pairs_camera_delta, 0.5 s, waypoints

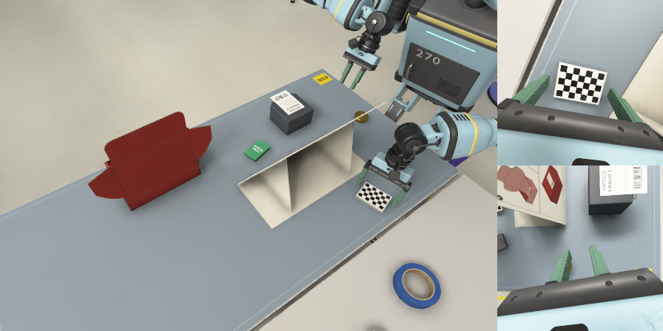R 353 -294 1140, -33 78 54, -70 -58 41, 34. L 403 84 1007, -19 75 63, -76 -52 39, 110. Base. Camera 879, 0 -61 -80

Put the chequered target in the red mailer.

R: position x=+0 y=+0 z=+0 | L: position x=-1 y=+7 z=+7 rotation rx=-0.1 ry=-0.1 rz=+0.1 grip=-30 | base forward=+0 left=+0 turn_left=+0.0
